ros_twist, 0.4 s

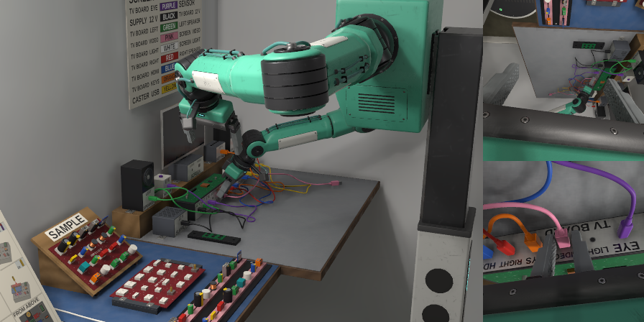R 610 -301 41, 52 -1 -86, 1 100 -1, 21. L 377 306 389, 3 -51 -86, 99 -10 10, 110. Base. Camera -226 1705 803, 34 -89 -29, -93 -36 1

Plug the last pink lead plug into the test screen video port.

right_twist: {linear: {x: -0.047, y: 0.000, z: 0.106}, angular: {x: 0.00, y: 0.00, z: 0.00}}
right_gripper: {position: 0.021}
left_twist: {linear: {x: -0.001, y: 0.000, z: 0.000}, angular: {x: 0.00, y: 0.00, z: 0.00}}
left_gripper: {position: 0.110}
cmd_vel: {linear: {x: -0.001, y: 0.000}, angular: {z: -0.003}}
